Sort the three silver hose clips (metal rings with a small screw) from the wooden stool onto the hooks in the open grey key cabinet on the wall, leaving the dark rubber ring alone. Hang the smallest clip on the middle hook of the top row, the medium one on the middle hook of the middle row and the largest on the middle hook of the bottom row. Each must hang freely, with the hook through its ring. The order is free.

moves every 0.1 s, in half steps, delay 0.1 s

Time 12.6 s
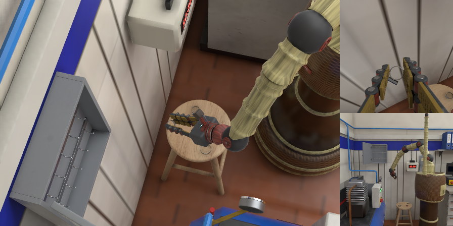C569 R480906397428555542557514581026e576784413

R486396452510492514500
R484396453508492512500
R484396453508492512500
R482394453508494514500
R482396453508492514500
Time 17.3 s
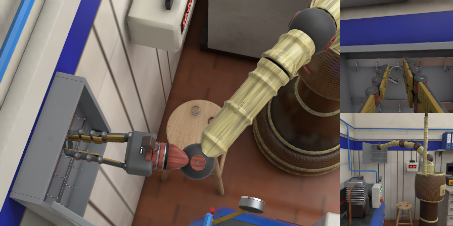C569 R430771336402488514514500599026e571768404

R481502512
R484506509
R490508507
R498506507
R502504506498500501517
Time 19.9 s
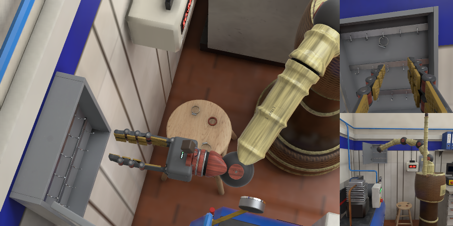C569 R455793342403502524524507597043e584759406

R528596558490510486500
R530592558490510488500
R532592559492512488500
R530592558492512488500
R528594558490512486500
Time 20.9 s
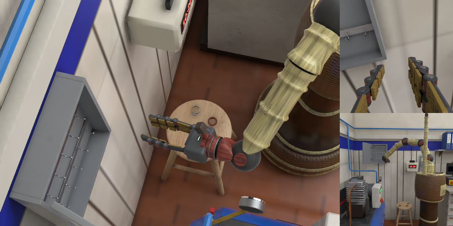C569 R469841369411526538542515589046e585761410

R527592556492510488500
R526592559492510486500
R526592559492510486500
R526590559490510488500
R526592557490510488500
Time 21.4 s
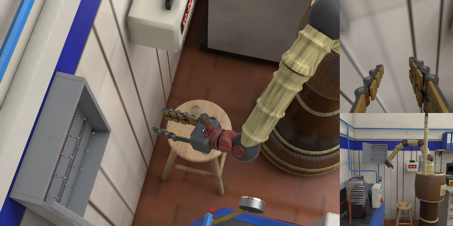C569 R477869385419539543553517583050e582767412

R526592557492510488500
R524592558492510488500
R524594558490510488500
R524592560490510488500
R524590560492510486500
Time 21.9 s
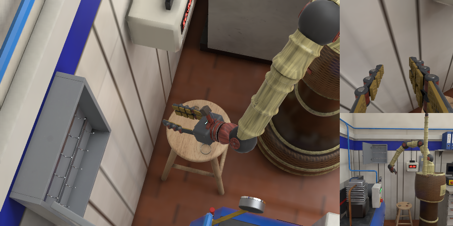C569 R483894400428551547562517577049e578774413

R524592558492510486500
R521590556490510488503
R520592559490510488500
R520592559490508488500
R520592559490508488500
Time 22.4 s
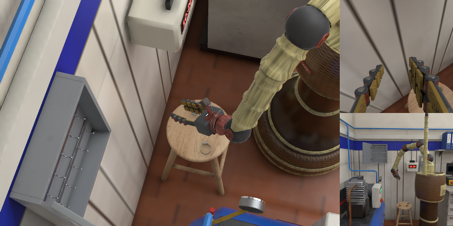C569 R488919414438562549570516570052e571785416

R520592559490508488500
R520592559490510488500
R520590559490510488500
R520592559492508488500
R518592559490508488500
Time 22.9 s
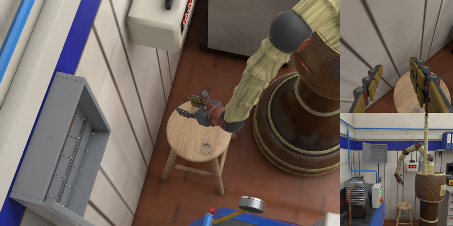C569 R493944429449571548577513562052e563798421

R518592559490510488500
R517590557490510488500
R517590557490508488500
R520592559491508490503
R517592557491508490503
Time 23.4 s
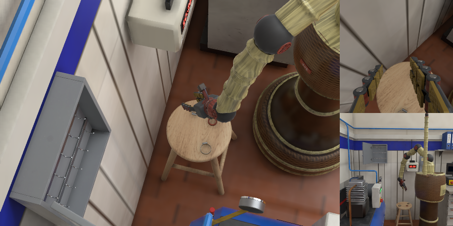C569 R497969444462580546584509554052e555815429

R517592556490508488503
R513594550490510488503
R511598545490510488500
R507600538491508490500
R503596532491508490500
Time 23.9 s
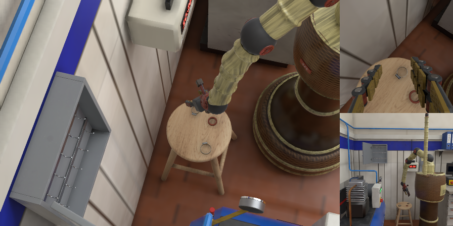C569 R500996457475587543589503546056e548836439

R503584524491508492500
R501568516492506494500e513580529
R501548510494504495500
R502530506495502497500
R499514502
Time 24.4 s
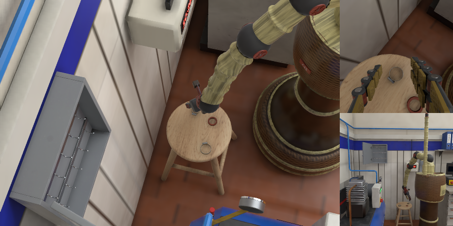C569 R500999461483590539591500540056e548852445

hold
R502496499500500500500
hold
hold
hold
hold
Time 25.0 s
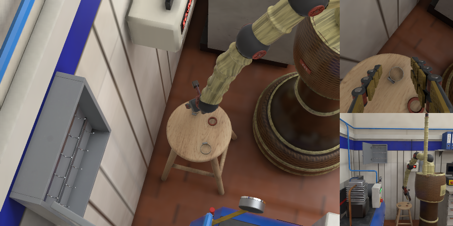C569 R500999461483591539591500540056e548853446

R502496499
R501496498
R501496498
hold
R502496499
hold
R502500499
R502510501
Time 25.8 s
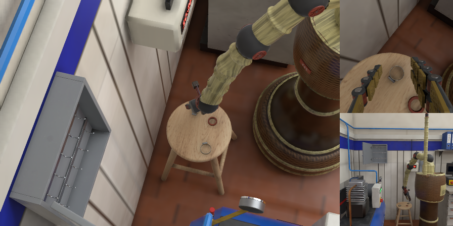C569 R500999460483591539591500540056e548853445

R502522501
R502532501
R502536499
R500532500
R502528499
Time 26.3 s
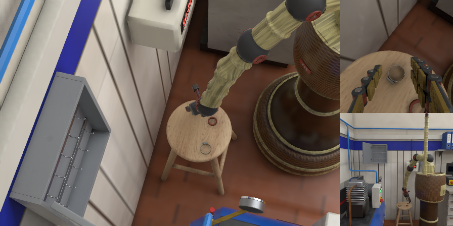C569 R500999460483591539592499540056e549863445

R502524499
R502522499
R500516500
R500508500
hold
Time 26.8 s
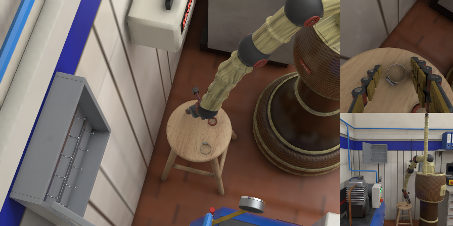C569 R500999460483591539591500540056e550869446

R502498501
hold
R502496501500500500474
hold
hold
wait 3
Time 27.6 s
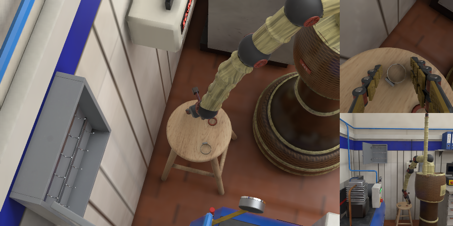C569 R500999460483591539591500540048e550869446

hold
hold
hold
hold
R502492499500500500490
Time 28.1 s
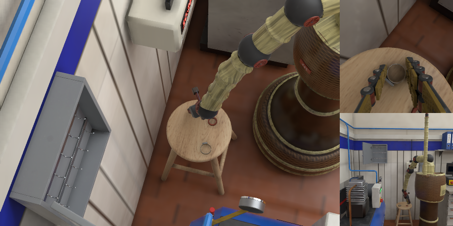C569 R500999460483591539591500540036e550869446

R502482499
R502466501
R502450501
R500442500
R501446502
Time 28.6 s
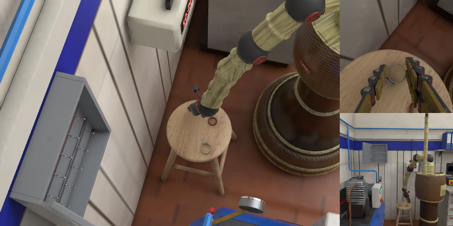C569 R500999460483591538591500541036e548859445

R502460501
R502478501
hold
hold
R500478500501498504500
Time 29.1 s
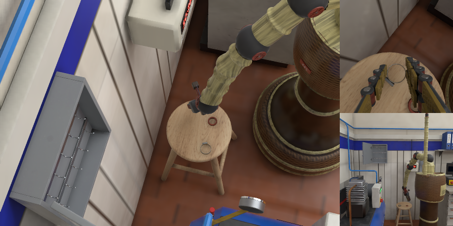C569 R500999460483591539591500540036e547854445

R499454498502496506500
R498430492505494509500
R498416488509494510500
R497404476512492511500
R493396464512490511500
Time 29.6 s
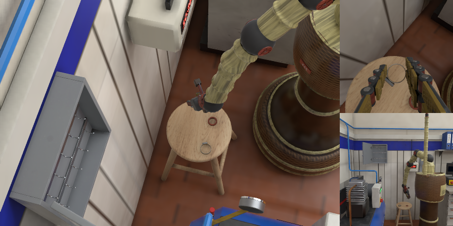C569 R499998457474587542589505546036e552839441

R488396453510490512500
R486400448510490512500
R487404441512490513500
R486406439512490513500
R483404438510490514500
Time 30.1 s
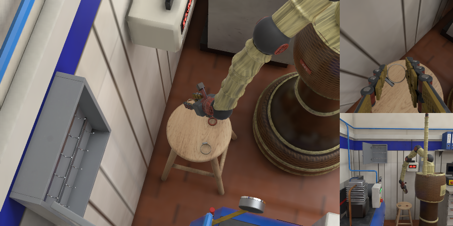C569 R495972443459579546583510555036e559820431

R485404438510490512500
R485404438510488512500
R483404438510488514500
R483404438510490514500
R482404439510490514500
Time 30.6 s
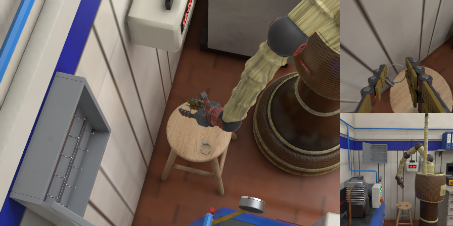C569 R491948427446569547575515564036e566805422

R482404439510490514500
R480404439510490514500
R480404439510490514500
R480404439510490514500
R478404440510490514500
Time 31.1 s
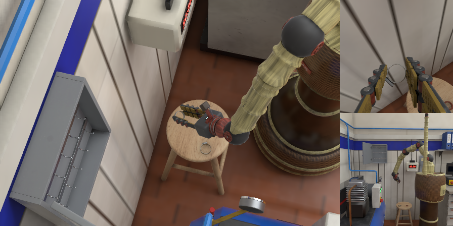C569 R486924410434558547567517573036e573794415

R478404442510490514500
R476404442510490512500
R474404441510490514500
R474404443510490514500
R474406443510488514500
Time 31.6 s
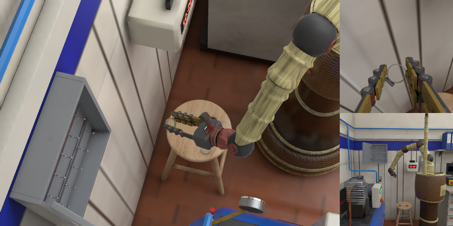C569 R480899394423545545557517580036e578785411

R473404444510488514500
R473404444508490514500
R473404445508490514500
R471404444508488514500
R469406445510488514500
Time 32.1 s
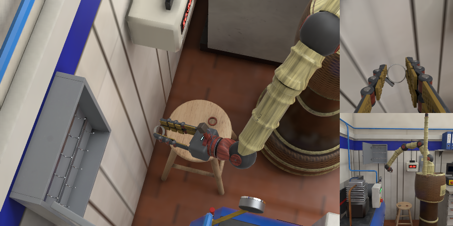C569 R472875378414532540547516587036e581779408

R469404445510488514500
R467404447510490514500
R467404447508490514500
R467404447508488514500
R467404447508488514500
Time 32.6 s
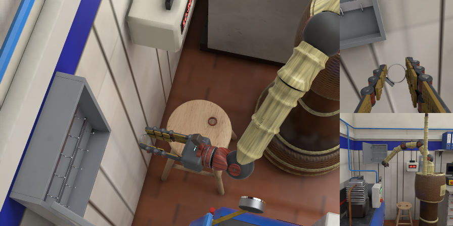C569 R463851363408518534537513592036e581775406

R467406447510488514500
R467406445510488514500
R469404445508488514500
R469404447508488514500
R466404450508488514500
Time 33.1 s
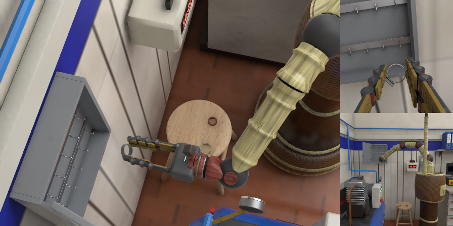C569 R454827348404505526526508596036e580774403

R463404453510486514500
R460404458510488514500
R460406464508488512500
R463416474507488510500
R468428483507490510500
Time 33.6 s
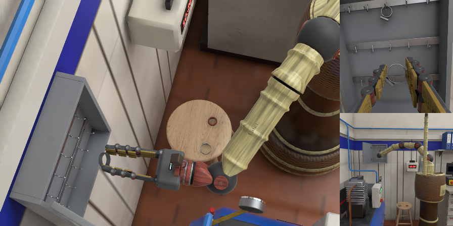C569 R444804336402492516516502599036e576773402

R476448490505494509500
R484464494502496506500
R494484500
R501490504501498502500
R504494505
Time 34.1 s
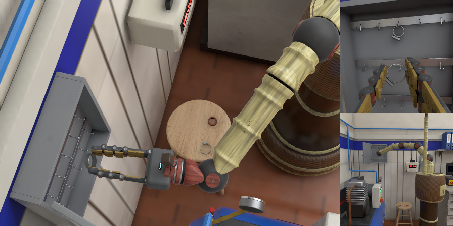C569 R440796333402488513513500599036e575774402

hold
hold
hold
R500498506
R500498508
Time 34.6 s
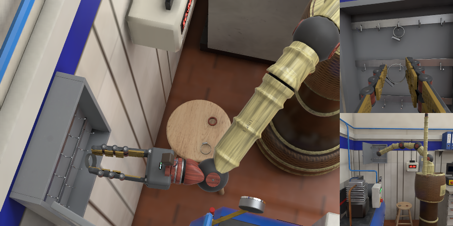C569 R440796334402488513513500599036e575774402

hold
hold
hold
hold
R490500507
R478504511500502500500
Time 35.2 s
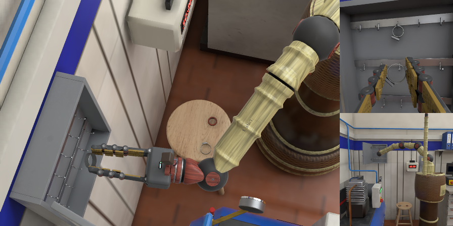C569 R439796334402488513513500599036e574774402

R467508514
R464508513500502500500
R469506514
R478504511
R483502512
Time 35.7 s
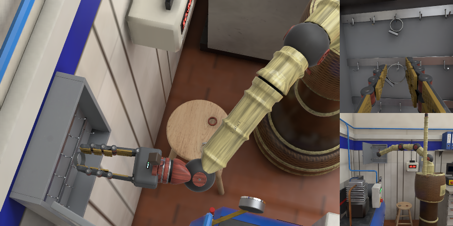C569 R431800336402488514515500599036e569780401

R481500512
R483506512
R488510508
R495508506
R500504506500500500517
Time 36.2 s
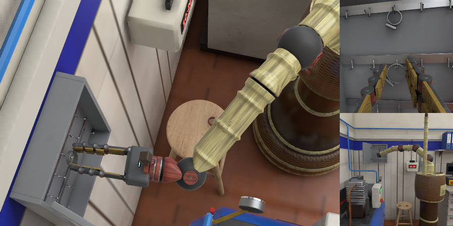C569 R426802337402488514514500599036e566783401

R502502506
R504498505
hold
hold
hold
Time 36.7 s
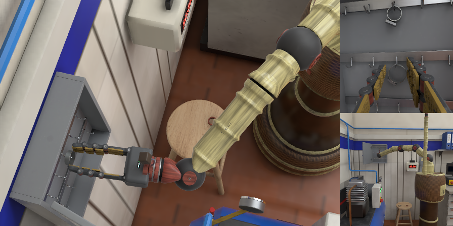C569 R426803337402488514514500599047e566784401

hold
R502496506
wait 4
R504494505
hold
hold
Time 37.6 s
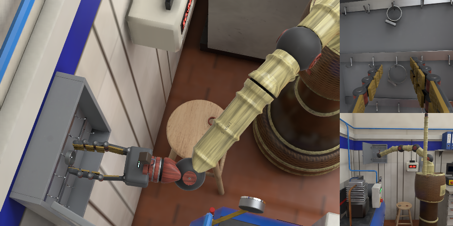C569 R426803337402488514514500599053e566783402

hold
R515496502
R529496498
R544494493
R553494495498502499500
R565490499496504495500
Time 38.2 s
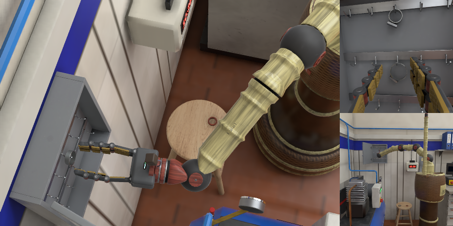C569 R432803336402488514514500599053e571779401

R575490507495504491500
R585498520494506487500
R590520529491508484500
R575552542491510484500
R555578550493510483503
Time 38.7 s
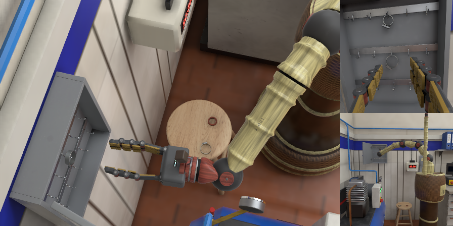C569 R454805339402498518518504598053e583765404

R540592555493510483500
R538592556491510484500
R542590556492508486500
R544590556493508485500
R544588556493508485500
